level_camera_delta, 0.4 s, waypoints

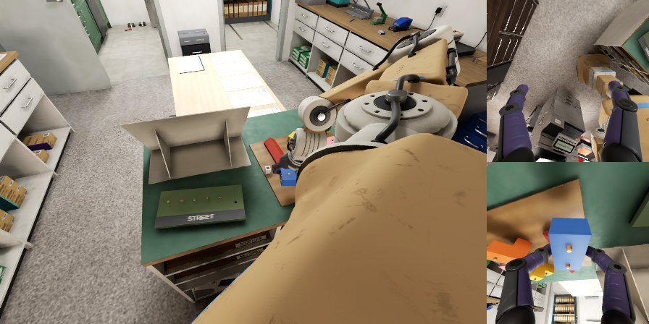R 153 553 442, 0 93 38, -100 0 -1, 42, tips 0 -29 146, 0 30 147. L -544 37 -223, 0 100 0, 56 0 83, 126, tips 0 75 146, 0 -74 147. Base. Head -56 49. Camera 668, 0 75 66, 100 0 0

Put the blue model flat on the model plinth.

R425487487500450500486t500517496i500474492 L500500500500500500500
